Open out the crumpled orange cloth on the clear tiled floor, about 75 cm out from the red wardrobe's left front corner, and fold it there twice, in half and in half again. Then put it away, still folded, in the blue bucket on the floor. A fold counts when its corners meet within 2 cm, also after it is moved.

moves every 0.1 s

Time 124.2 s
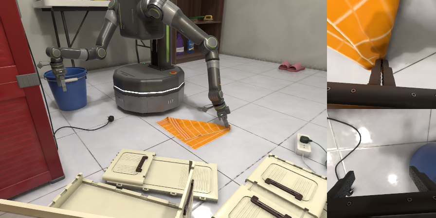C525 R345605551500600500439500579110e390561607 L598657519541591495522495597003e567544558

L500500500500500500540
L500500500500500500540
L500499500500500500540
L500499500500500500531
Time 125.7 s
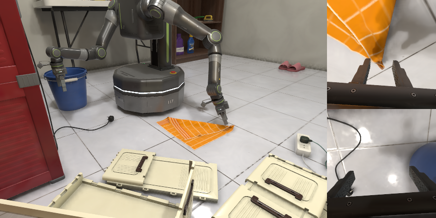C525 R345605551500600500439500579110e390561607 L593647519541591495522496598044e574534559

L476482498
L482493499499499502500
L492497499
L499499500500500500500
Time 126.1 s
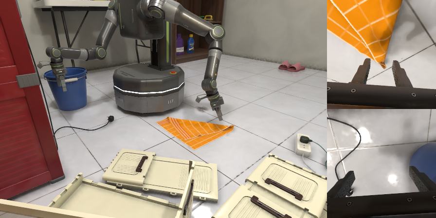C525 R345605551500600500439500579110e390561607 L586642518538592494520497598044e576530559

hold
hold
L500499500
L499499499500501501500
L496499498502507501500
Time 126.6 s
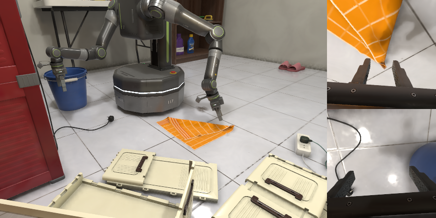C525 R345605551500600500439500579110e390561607 L586642518538592494521497598044e576530559

L491498496503515502500
L485498492505525504500
L482497490507532505500
L480497489508535506500
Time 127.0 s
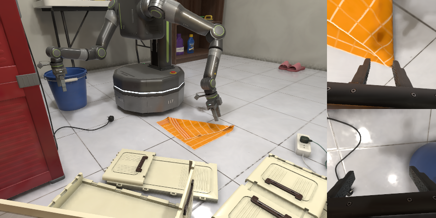C525 R345605551500600500439500579110e390561607 L580641515531595490553492584044e577528558

L479497489509537506500
L478497488508538506500
L478497488508537506500
L478497488508537505500
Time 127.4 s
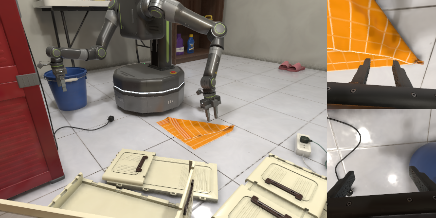C525 R345605551500600500439500579110e390561607 L571640510516598489591490541044e577526554

L478498488508538504500
L478499488507538502500
L477499488506538500500
L475500487504538498500
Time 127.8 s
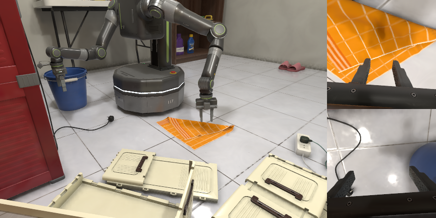C525 R345605551500600500439500579110e390561607 L562640505508599493599492492044e576528548

L471501485501538496500
L467502483493535493500
L465503481484533493500
L468503483478530496500
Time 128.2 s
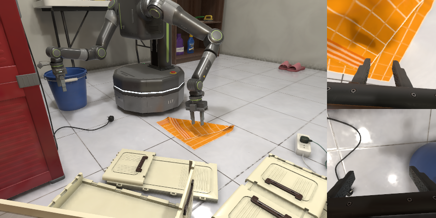C525 R345605551500600500439500579110e390561607 L547641497510597479575479437044e571536550

L473503485475529498500
L477503488476530499500
L480503489479531499500
L482503491482532498500
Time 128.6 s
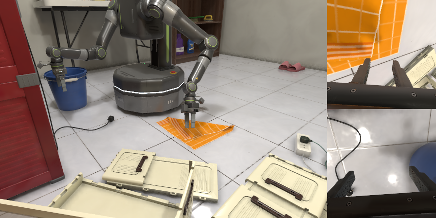C525 R345605551500600500439500579110e390561607 L536643491495584446541452422044e568544562

L484502493486532496500
L489502495490526495500
L493501496494518496500
L497500498497509498500
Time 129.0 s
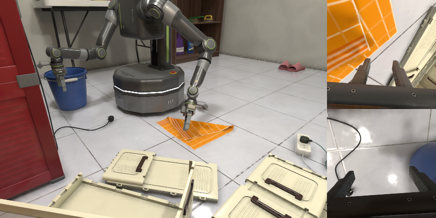C525 R345605551500600500439500579110e390561607 L531644488478576439509439421044e566547563

hold
L500499500
hold
L500499500500499500500
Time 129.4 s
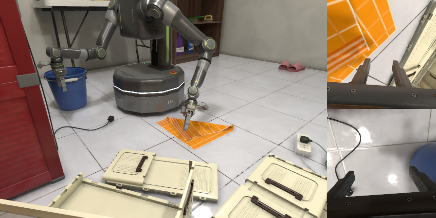C525 R345605551500600500439500579110e390561607 L530644488476575439504438422044e566547563

L500499500501492502500
L500499501502484505500
L500500501503476509500
L501500501504470511500
